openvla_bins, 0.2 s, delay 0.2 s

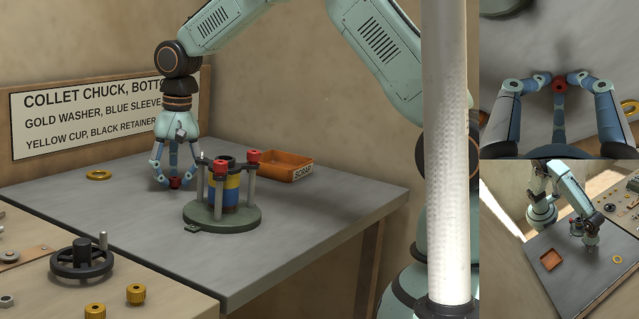R -136 40 1266, -6 96 29, -94 -15 30, 30, tips 0 -24 147, 20 11 146, -20 11 146. Base. Camera 434, 6 -96 -29

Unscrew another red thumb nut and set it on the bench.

128 127 128 128 130 128 66 128 128 128 128 128 128 128 128 128 128 128 128
